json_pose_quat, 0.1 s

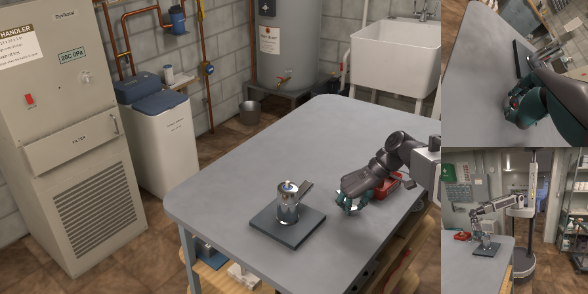R 586 -180 901, 17 -8 -98, 41 91 0, 23, tips 15 27 122, 24 65 123, 5 66 123, -8 29 71, -17 31 61. Camera 75 590 1678, 71 -47 -53, -59 -80 -9
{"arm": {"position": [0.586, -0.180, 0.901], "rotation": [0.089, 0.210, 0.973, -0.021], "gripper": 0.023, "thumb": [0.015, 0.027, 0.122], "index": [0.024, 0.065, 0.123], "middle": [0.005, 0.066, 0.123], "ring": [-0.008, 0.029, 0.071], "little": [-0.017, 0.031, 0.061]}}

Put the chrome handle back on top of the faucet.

{"arm": {"position": [0.586, -0.181, 0.900], "rotation": [0.089, 0.211, 0.973, -0.022], "gripper": 0.009, "thumb": [0.017, 0.051, 0.112], "index": [0.022, 0.050, 0.120], "middle": [0.005, 0.054, 0.118], "ring": [-0.008, 0.028, 0.067], "little": [-0.016, 0.031, 0.058]}}
